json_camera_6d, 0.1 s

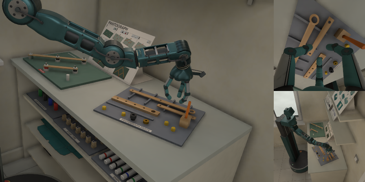R 177 27 1183, -12 90 43, -48 33 -82, 45, tips 0 -31 153, 27 15 153, -27 15 153. Base. Camera 1393, 12 -90 -43
{"arm": {"position": [0.177, 0.027, 1.183], "rotation": [0.871, 0.300, -0.389, -0.477, 0.327, -0.816], "gripper": 0.045, "thumb": [0.000, -0.031, 0.153], "index": [0.027, 0.015, 0.153], "middle": [-0.027, 0.015, 0.153]}, "base": [0.000, 0.000, 0.000]}

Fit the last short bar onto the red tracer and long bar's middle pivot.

{"arm": {"position": [0.176, 0.035, 1.187], "rotation": [0.871, 0.299, -0.389, -0.477, 0.327, -0.816], "gripper": 0.045, "thumb": [0.000, -0.031, 0.153], "index": [0.027, 0.016, 0.153], "middle": [-0.026, 0.016, 0.153]}, "base": [0.000, 0.000, 0.000]}
